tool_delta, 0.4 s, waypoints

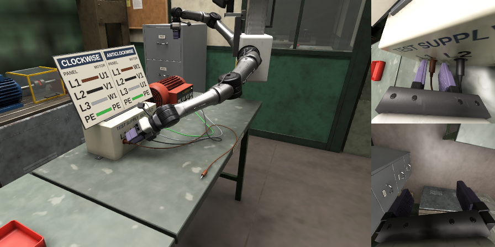R -69 130 1936, 0 100 0, -12 0 -99, 94. L -217 437 826, -85 52 -6, 35 64 68, 28. Camera 1374, 0 41 91, 100 0 0

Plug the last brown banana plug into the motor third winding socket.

R500501500500500500500 L493506427475495516500
